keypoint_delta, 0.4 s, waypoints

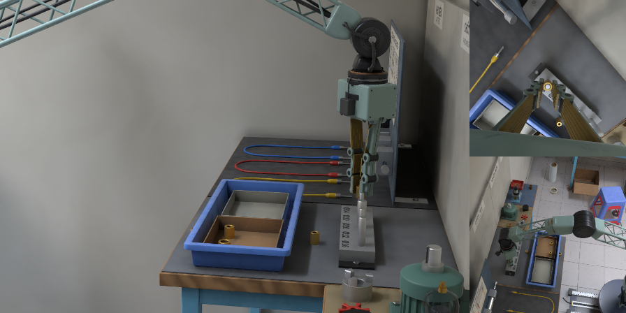R 300 514 1736, 0 100 0, 45 0 -89, 22. Camera 609, 0 25 97, 100 -1 0

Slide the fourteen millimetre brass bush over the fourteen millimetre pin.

R500527500510501480490501520
